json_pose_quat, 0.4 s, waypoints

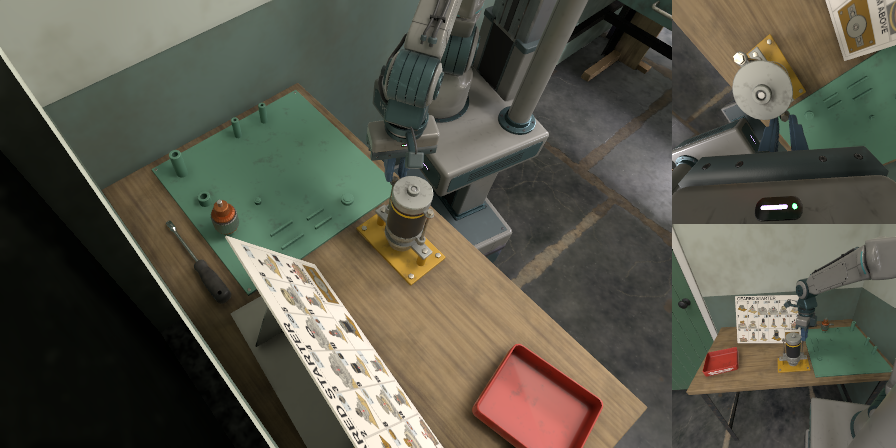R 353 268 182, 0 0 -100, 96 -29 0, 14. Camera 701 711 910, -24 -46 -86, -90 44 1
{"arm": {"position": [0.353, 0.268, 0.182], "rotation": [0.000, -0.803, -0.596, -0.001], "gripper": 0.014}}

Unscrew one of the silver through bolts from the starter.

{"arm": {"position": [0.358, 0.268, 0.182], "rotation": [0.001, -0.658, -0.753, -0.002], "gripper": 0.000}}
